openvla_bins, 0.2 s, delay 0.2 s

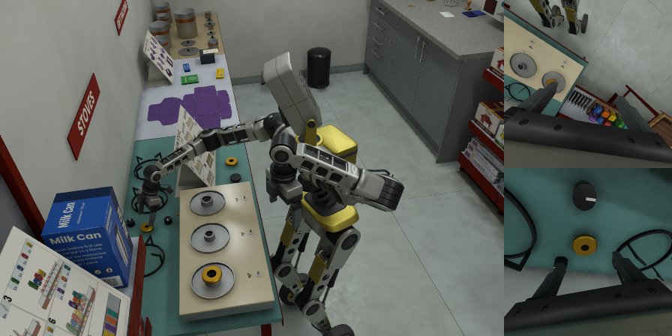R -451 210 1764, -24 89 39, 61 45 -65, 88. L 89 117 1142, 6 79 61, 46 52 -72, 110. Base. Camera 1285, -6 -79 -61

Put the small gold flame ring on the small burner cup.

127 129 128 128 128 128 203 128 128 128 128 128 128 255 128 128 128
